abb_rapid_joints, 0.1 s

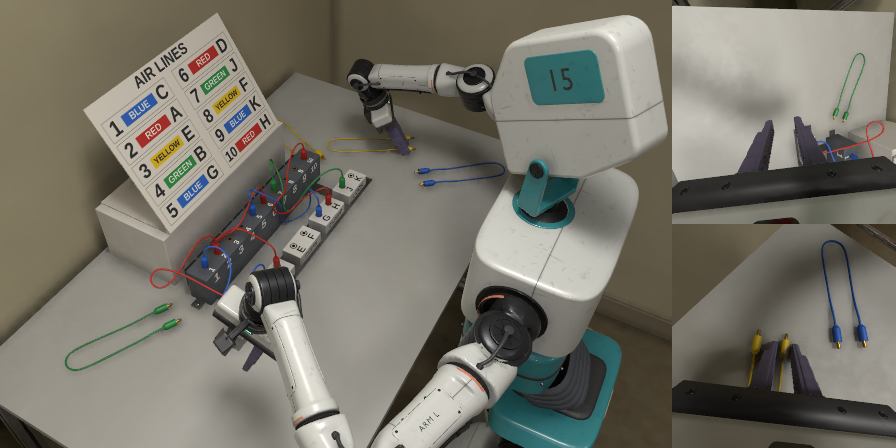R joints 92 32 -117 38 -81 101 -28, 512 -454 16, -41 -25 -88, -52 86 0, 23. L joints 103 80 -86 118 -93 88 -51, 449 375 157, 34 0 -94, 94 1 34, 36. Torso joints 305. Base. Camera -19 857 1173, 34 -60 -72, -87 -50 1
T_ROB_R: MoveAbsJ [92.0,31.5,-117.1,37.8,-81.0,100.9,-27.6], vmax, fine, tool0;
T_ROB_R: g_MoveTo 23.2;
T_ROB_L: MoveAbsJ [102.6,79.7,-86.0,117.6,-92.8,87.9,-51.4], vmax, fine, tool0;
T_ROB_L: g_MoveTo 35.5;
Set_torso [305.2];
Set_base [0.0,0.0,0.0];

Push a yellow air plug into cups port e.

T_ROB_R: MoveAbsJ [92.0,31.6,-117.2,38.0,-81.0,100.8,-27.7], vmax, fine, tool0;
T_ROB_R: g_MoveTo 0.1;
T_ROB_L: MoveAbsJ [102.6,79.6,-86.0,117.6,-92.8,87.9,-51.4], vmax, fine, tool0;
